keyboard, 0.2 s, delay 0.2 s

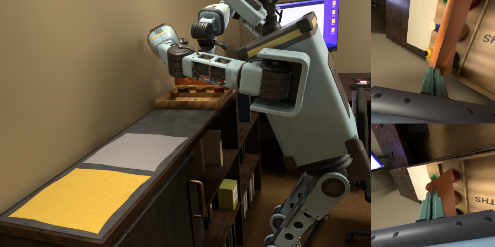R 108 263 1550, 25 74 63, -27 67 -69, 2. L -66 264 1618, 24 74 62, -28 67 -69, 2. Base. Camera 429, -3 33 94, 100 10 0

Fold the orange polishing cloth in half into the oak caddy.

R> d5 f1 w10 i1 x2 L> d4 f1 w11 x2
